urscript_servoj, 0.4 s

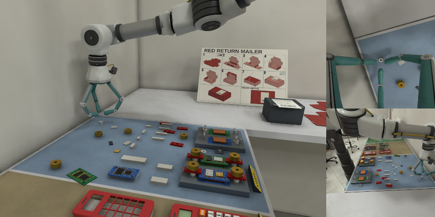R joints 65 34 -65 38 -115 76 47, 697 -369 16, 6 -7 -100, -71 70 -9, 24, tips 0 -18 168, 16 9 168, -16 9 168. Torso joints 493. Base. Camera 308 315 298, 21 -93 -30, -97 -22 2
servoj([1.1270, 0.5909, -1.1353, 0.6716, -2.0129, 1.3268, 0.8245])
rq_move(220)
set_thumb([0.000, -0.018, 0.168])
set_index([0.016, 0.009, 0.168])
set_middle([-0.016, 0.009, 0.168])
set_torso([0.493])
set_base([0.000, 0.000, 0.0000])

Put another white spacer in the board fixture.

servoj([1.1181, 0.5633, -1.1320, 0.6148, -2.0176, 1.2926, 0.8345])
rq_move(221)
set_base([0.000, 0.000, 0.0001])
